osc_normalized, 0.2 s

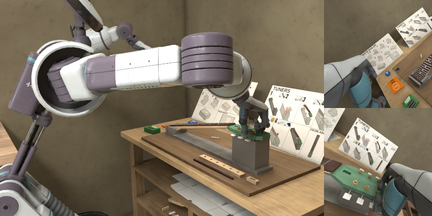R 726 -251 168, 6 -2 -100, 100 4 6, 6, tips 24 39 133, 27 77 136, 9 55 93. L 561 516 352, 1 0 -100, -100 0 -1, 42, tips 22 -16 147, 21 -101 148, 9 -55 93. Base. Camera -19 -1274 566, 33 92 -23, 94 -35 -4

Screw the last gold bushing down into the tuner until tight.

[0.004, 0.002, -0.005, -0.001, -0.003, 0.248, 0.91, 0.000, 0.000, 0.000, 0.000, 0.000, 0.000, 0.000, 0.000, 0.000, 0.000, 0.000, 0.000, 0.000, 0.000, 0.000, 0.30, 0.000, 0.000, 0.000, 0.000, 0.000, 0.000, 0.000, 0.000, 0.000, 0.000, 0.000, 0.000]
